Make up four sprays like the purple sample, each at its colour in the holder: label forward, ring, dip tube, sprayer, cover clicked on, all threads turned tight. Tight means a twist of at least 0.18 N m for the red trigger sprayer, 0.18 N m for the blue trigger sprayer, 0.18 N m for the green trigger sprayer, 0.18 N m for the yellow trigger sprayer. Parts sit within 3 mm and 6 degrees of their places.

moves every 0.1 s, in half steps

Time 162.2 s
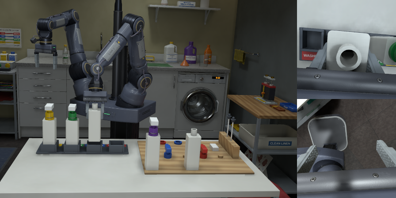C513 R364577737500600500409500541110e382508813 L443623653504594466401500490056e483511708

hold
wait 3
L504498499
L506500499
L504500501
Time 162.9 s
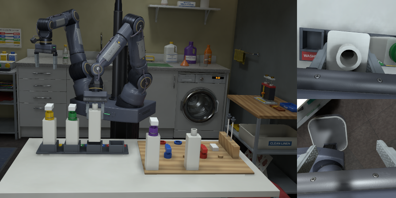C513 R364577737500600500409500541110e382508813 L444623653503594466400500490056e483511708

hold
hold
L502506502
L501514504498500502500
L499520504
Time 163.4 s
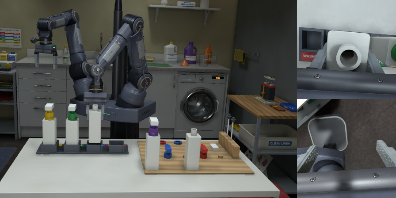C513 R364577737500600500409500541110e382508813 L444625653503594466401500490056e482512708

L500522502
L502528500
L502532500
L500530502
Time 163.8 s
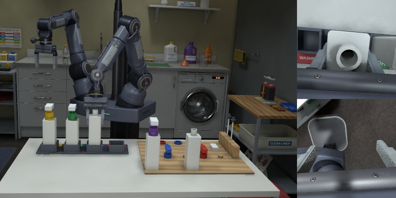C513 R364577737500600500409500541110e382508813 L444630653503594465401500490056e477514706

L502524502
L502514502
L502508502
L502504502
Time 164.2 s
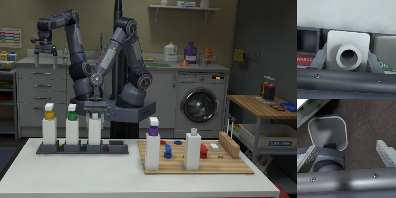C513 R364577737500600500409500541110e382508813 L444635653503594465401499490056e474515704

hold
hold
L502498500500500500515
hold
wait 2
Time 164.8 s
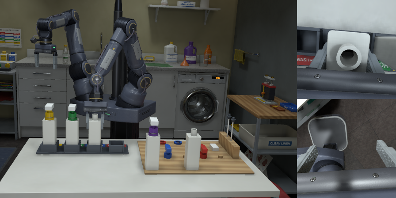C513 R364577737500600500409500541110e382508813 L444636653503594465400500490064e474516704

hold
hold
hold
hold
L500478510
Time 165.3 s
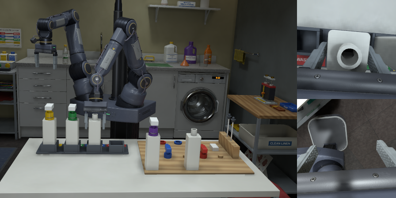C513 R364577737500600500409500541110e382508813 L444635653503594465401500490071e474516704

L500454518500500500486
L501438527
L504432529
L518440532
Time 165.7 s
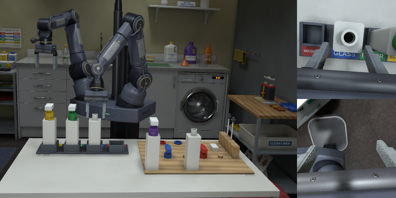C513 R364577737500600500409500541110e382508813 L444622659503594465400499490058e483510711

L538456534
L562480535504500499500
L584500538506500499500
L602518539510500502500
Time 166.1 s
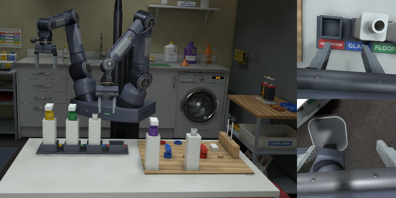C513 R364577737500600500409500541110e382508812 L459619666503595468400500490057e497506719

L616530542514500503500
L621538539516500501500
L618538534516500499500
L620540533518498500500
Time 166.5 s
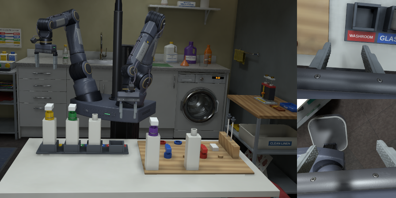C513 R364577737500600500409500541110e382508812 L482626673502598478400500490057e511506723

L616542530518498502500
L619542528518500502500
L619542528518502500500
L621544529516502499500
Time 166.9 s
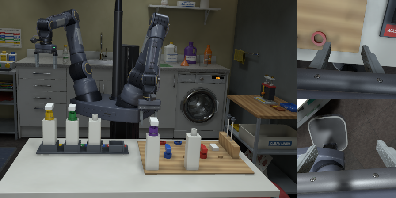C513 R364577737500600500409500541110e382508812 L508636680500600492401499489057e516508721

L617542528512500500500
L617542528508500500500
L613540525506502499500
L600534522
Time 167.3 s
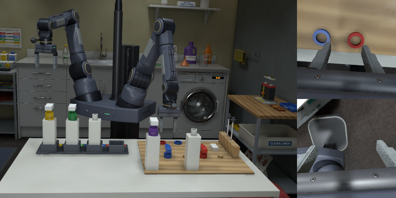C513 R364577737500600500409500541110e382508812 L535646686499600500401499490057e523514713

L582528519
L562522515
L543514511
L521506506
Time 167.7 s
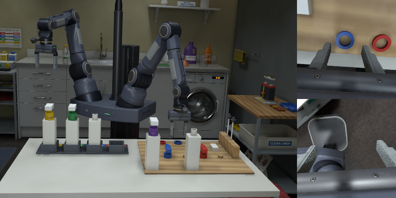C513 R364577737500600500409500541110e382508812 L548650688499600500401499490057e530518711

hold
hold
L500498502
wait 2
L498498502
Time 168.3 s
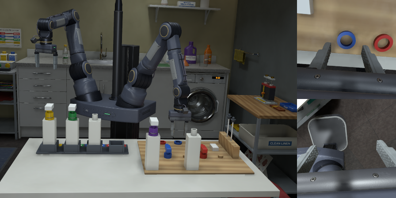C513 R364577737500600500409500541110e382508812 L548650689500600500401500490057e530518711

hold
hold
hold
L500522502
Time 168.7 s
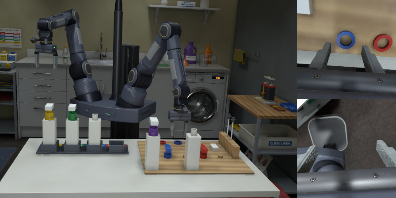C513 R364577737500600500409500541110e382508812 L547651689500600500401500490057e530518711

L502542502
L502544500
L500534500500498500500
L500524502
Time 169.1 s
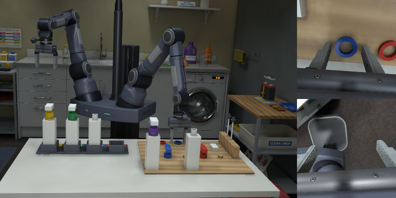C513 R364577737500600500409500541110e382508812 L548660689500600500401500489057e534525704

L500512502
L500506502
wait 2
L500498502500500500476
hold
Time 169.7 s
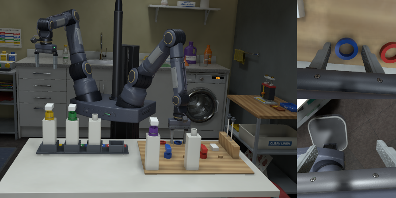C513 R364577737500600500409500541110e382508812 L548661689500600500401500489057e535526703

hold
hold
hold
hold
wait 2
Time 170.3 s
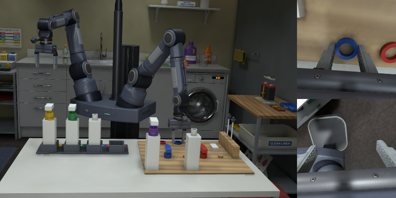C513 R364577737500600500409500541110e382508812 L548661689500600500401500489041e535526703

L492484498
L480468496
L459460490
L436458483498500500500
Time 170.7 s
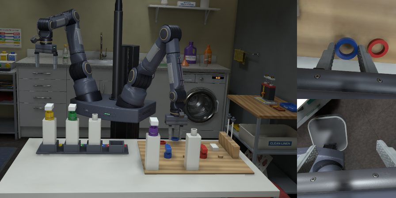C513 R364577737500600500409500541110e382508812 L541654687500600500401500489041e530522705

L413454476496500499500
L400450471494500499500
L392448468492500500500
L391448465490500500500
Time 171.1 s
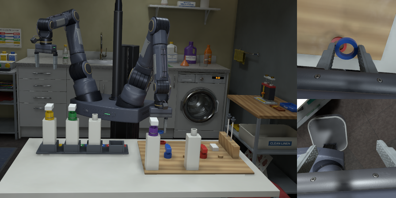C513 R364577737500600500409500541110e382508812 L520644680501600495401500489041e516513710

L395448466488500500500
L393448466486500499500
L391446465486500499500
L391446465486500499500
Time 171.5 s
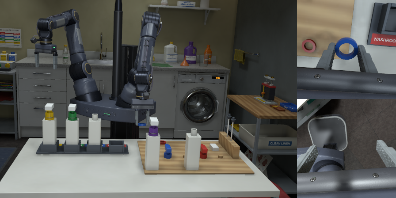C513 R364577737500600500409500541110e382508812 L497632672503599485401501489041e505507718

L389444463485500501500
L389444465485500501500e471490521
L391444465488500500500e467494514
L391444465490500500500
